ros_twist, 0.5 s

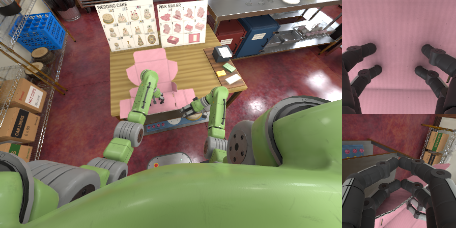R 394 -154 812, -4 75 -66, -23 63 74, 0, tips 18 -7 146, 18 6 146, -18 9 146, -18 -4 145. L 539 17 787, 2 0 -100, -1 100 0, 63, tips 18 39 146, 18 -40 145, -18 -34 146, -18 33 146. Base. Camera 88 -13 1520, 41 -8 -91, -19 -98 0

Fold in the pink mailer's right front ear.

right_twist: {linear: {x: 0.125, y: -0.036, z: -0.017}, angular: {x: -0.05, y: 0.00, z: -0.29}}
right_gripper: {position: 0.000}
right_thumb: {thumb_x: 0.000, thumb_y: 0.000, thumb_z: 0.000}
right_index: {index_x: 0.000, index_y: 0.000, index_z: 0.000}
right_middle: {middle_x: 0.000, middle_y: 0.000, middle_z: 0.000}
right_ring: {ring_x: 0.000, ring_y: 0.000, ring_z: 0.000}
left_twist: {linear: {x: -0.001, y: 0.000, z: 0.000}, angular: {x: 0.00, y: 0.00, z: 0.00}}
left_gripper: {position: 0.047}
left_thumb: {thumb_x: 0.000, thumb_y: 0.000, thumb_z: 0.000}
left_index: {index_x: 0.000, index_y: 0.000, index_z: 0.000}
left_middle: {middle_x: 0.000, middle_y: 0.000, middle_z: 0.000}
left_ring: {ring_x: 0.000, ring_y: 0.000, ring_z: 0.000}
cmd_vel: {linear: {x: 0.000, y: 0.000}, angular: {z: 0.000}}
